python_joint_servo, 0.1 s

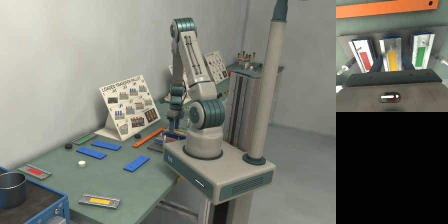R joints 94 35 -15 125 22 23 -68, -62 -387 62, 0 0 -100, -86 -51 0, 52. Torso joints 603. Base. Camera 806 856 691, -52 -79 -33, -85 53 7
arm.servo_j([1.649, 0.608, -0.263, 2.176, 0.385, 0.402, -1.183])
arm.gripper.move(0.052)
torso.move(0.603)
base.move(0.000, 0.000, 0.000)

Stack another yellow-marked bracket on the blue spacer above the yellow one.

arm.servo_j([1.653, 0.620, -0.255, 2.176, 0.391, 0.389, -1.187])
arm.gripper.move(0.042)
